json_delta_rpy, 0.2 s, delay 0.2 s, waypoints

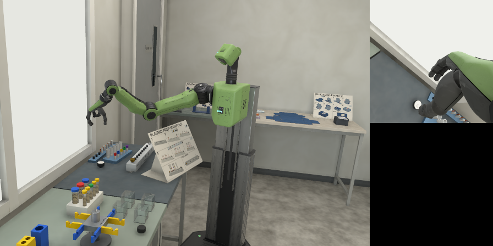R 541 -577 314, -16 7 -98, 36 -92 -12, 65, tips 15 7 124, 24 87 126, 7 87 125, -10 40 66. Base. Camera 1871 671 803, -86 -45 -25, -48 88 6

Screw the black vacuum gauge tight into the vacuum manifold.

{"arm": {"position": {"x": -6.4, "y": 0.0, "z": 3.4}, "rotation": {"roll": 0.3, "pitch": -0.5, "yaw": -0.3}, "thumb": {"thumb_x": 0.0, "thumb_y": 0.1, "thumb_z": 0.0}, "index": {"index_x": 0.0, "index_y": 0.6, "index_z": -0.1}, "middle": {"middle_x": 0.0, "middle_y": 0.2, "middle_z": 0.0}, "ring": {"ring_x": 0.0, "ring_y": -0.1, "ring_z": 0.0}}, "base": {"forward": -0.7, "left": 0.0, "turn_left": -0.1}}
